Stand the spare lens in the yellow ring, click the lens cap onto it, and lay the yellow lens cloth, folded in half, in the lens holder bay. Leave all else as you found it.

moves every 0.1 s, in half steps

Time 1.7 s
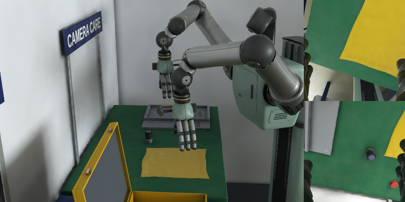C519 R510641698501600500523500403126t500425645i523574647m500574647r477574647e552558761 L521657598499600500478500598126t500576645i523426647m500426647r477426647e575565549

R502498499 L502498499
R502496499 L502496499
R502488499e497490497 L502490499e498492501
R502478499e498480499 L502480499e498480501
R504470499e498470499 L502470499e496470501
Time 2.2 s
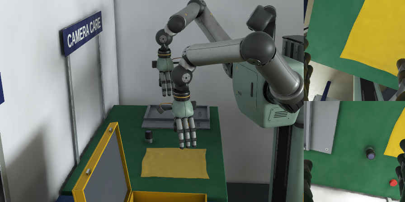C519 R510638698501600500523500403126t500425645i523574647m500574647r477574647e552556760 L521653598499600500478500598126t500576645i523426647m500426647r477426647e576563549

R504462501e498462499 L504462501e496464501
R502454501e499456496 L502454501e498458501
R502446499e501454496 L502446499e501454502
R502448499e501456496 L502448499e501456502
R502454499e499458496 L502454499e498460501
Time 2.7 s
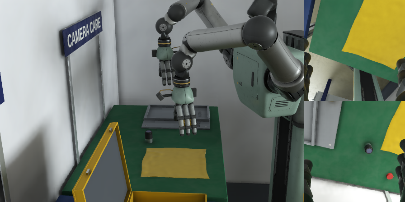C519 R510625698501600500523500403126t500425645i523574647m500574647r477574647e553545760 L521641598499600500478500598126t500576645i523426647m500426647r477426647e576552549

R502458499e497458497 L502458499e498460501
R502458499e497458497 L502458499e498460501
R502462499e495460497 L502460501e496462501
R504460499e498460499 L502460501e496460501
R504460501e498460499 L502460499e496460501
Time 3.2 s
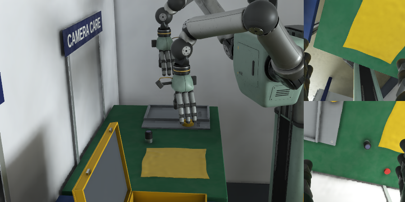C519 R510614698501600500523500403126t500425645i523574647m500574647r477574647e553533760 L521629598500600500478500598126t500576645i523426647m500426647r477426647e576540549

R502456501e498460499 L504458499e498460501
R502458499e495460497 L504458499e498460501
R502458499e497458497 L502456499e498458501
R502458499e497458497 L502458499e496460501
R502456499e497458497 L502456501e496460501
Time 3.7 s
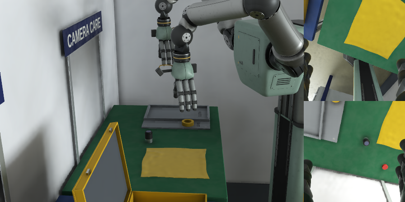C519 R510603698501600500523500403126t500425645i523574647m500574647r477574647e553522760 L521618598500600500478500598126t500576645i523426647m500426647r477426647e576529549

R504456499e497458497 L502456501e497458503
R504458499e497458497 L502460499e496460501
R502456499e497458497 L502458499e498460501
R502460499e497460497 L504460499e498460501
R504460499e497460497 L504458499e498460501
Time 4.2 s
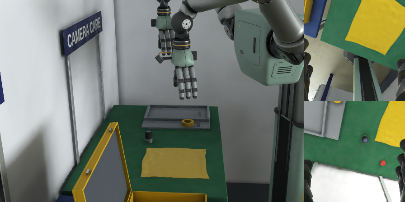C519 R510592698501600500523500403126t500425645i523574647m500574647r477574647e553511760 L521607598500600500478500598126t500576645i523426647m500426647r477426647e576518549

R504458501e498460499 L502458499e496460501
R502456501e498458499 L502458501e496460501
R502462499e495460497 L502462501e494462502
R502470499e491464498 L502470499e494464500
R504480499e493476498 L502480499e494476500
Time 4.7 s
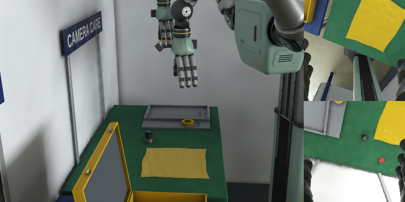C519 R510582698501600500523500403126t500425645i523574647m500574647r477574647e552500761 L521597598500600500478500598126t500576645i523426647m500426647r477426647e576507549

R502488499e497488497 Le496490501
L504496499
hold
hold
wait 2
R502498501
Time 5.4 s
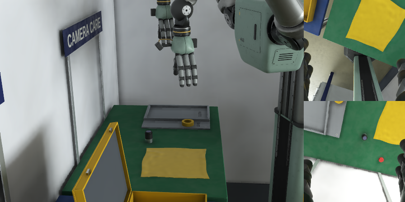C519 R510581698501600500523500403126t500425645i523574647m500574647r477574647e552499761 L521597598500600500478500598126t500576645i523426647m500426647r477426647e576505549

R501498504500502500500
R499498511498504501500
R497500520496508501500
R496500528494512502500e512510521
R493502533494514502500e515510525
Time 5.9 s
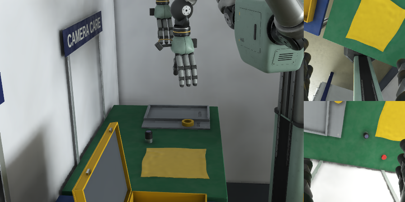C519 R509582703500600497516497401126t500425645i523574647m500574647r477574647e554500764 L521597598500600500478500598126t500576645i523426647m500426647r477426647e576505549

R493504540492516500500e517514531
R492506544492518500500e519520536
R491510548489520499500e522526540
R494516552487522499500e525534545
R496520553487522498500e526540547
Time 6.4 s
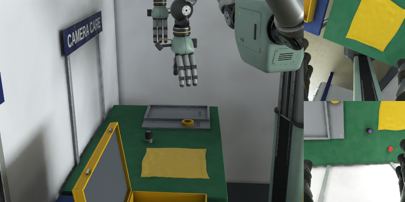C519 R506585715499599486497486401126t500425645i523574647m500574647r477574647e561507776 L521597598500600500478500598126t500576645i523426647m500426647r477426647e576505549

R500528552484522496500e526546547
R504534549484524494500e524552549
R506542542482524495500e524560547
R508552535479522493500e521572546
R513560523478520490500e516578541
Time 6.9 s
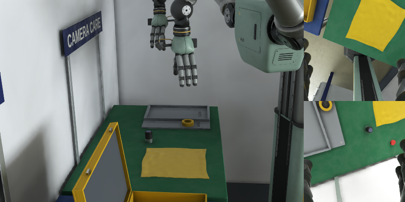C519 R506596727501595468475469408126t500425645i523574647m500574647r477574647e568524790 L521597598500600500478500598126t500576645i523426647m500426647r477426647e575505549

R515566510478518488500e510582535
R517574495475514486500e504590528
R519578478475510486500e498594521
R522578460477508486500e489600512
R524576445477504486500e483600505
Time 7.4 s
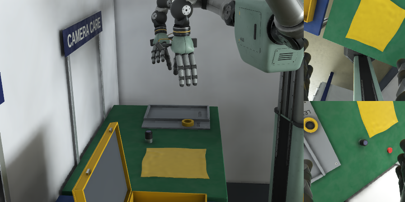C519 R510617721509584447460454421126t500425645i523574647m500574647r477574647e569550798 L521597598500600500478500598126t500576645i523426647m500426647r477426647e576505549

R523572433477498486500e476598494
R518566426480494489500e463598486
R512560420484492494500e456592477
R506552419489488497500e452574470
R502544420492484500500e444558464
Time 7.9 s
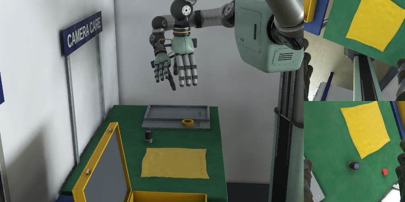C519 R513634701520574435462445426126t500425645i523574647m500574647r477574647e560574793 L521597598500600500478500598126t500576645i523426647m500426647r477426647e576505549

R500538421495482505500e440548459
R501536425498480507500e440534457
R501534429502480508500e436526452
R499530432505478511500e436516450
R499528438506476513500e435504448
